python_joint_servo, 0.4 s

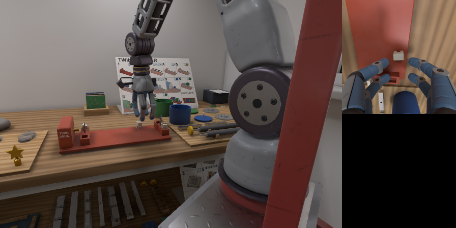R joints 10 23 119 -5 39 18, 744 -94 66, -2 -5 -100, 91 -41 0, 39, tips 18 -27 146, 18 27 147, -18 27 147, -18 -27 147. Torso joints 382. Base. Camera 205 420 290, 60 -75 -28, -78 -63 3
arm.servo_j([0.178, 0.396, 2.078, -0.081, 0.683, 0.306])
arm.gripper.move(0.039)
arm.move_thumb(0.018, -0.027, 0.146)
arm.move_index(0.018, 0.027, 0.147)
arm.move_middle(-0.018, 0.027, 0.147)
arm.move_ring(-0.018, -0.027, 0.147)
torso.move(0.382)
base.move(0.000, 0.000, 0.000)

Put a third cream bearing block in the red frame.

arm.servo_j([0.178, 0.412, 2.084, -0.082, 0.662, 0.307])
arm.gripper.move(0.033)
arm.move_thumb(0.018, -0.025, 0.146)
arm.move_index(0.018, 0.023, 0.146)
arm.move_middle(-0.018, 0.023, 0.146)
arm.move_ring(-0.018, -0.023, 0.146)
